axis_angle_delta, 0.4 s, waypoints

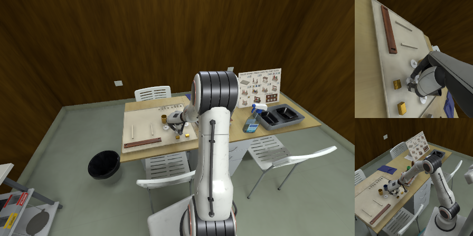R 633 -142 42, 13 -21 -97, 84 54 0, 7, tips 22 46 176, 24 86 178, 8 61 105, -14 57 94, -30 55 85. Base. Head -24 43. Camera 17 122 794, 66 -29 -69, -40 -91 0

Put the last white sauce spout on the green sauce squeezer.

position: 0.0 0.0 0.0; rotation: -0.81 -0.55 0.20 0.1; gripper: 0.0; thumb: 0.0 0.6 0.0; index: 0.0 -0.9 0.0; middle: 0.1 0.1 0.0; ring: 0.0 0.0 0.0; little: 0.0 0.0 0.0
base: 0.0 0.0 0.0
head: -0.1 0.0
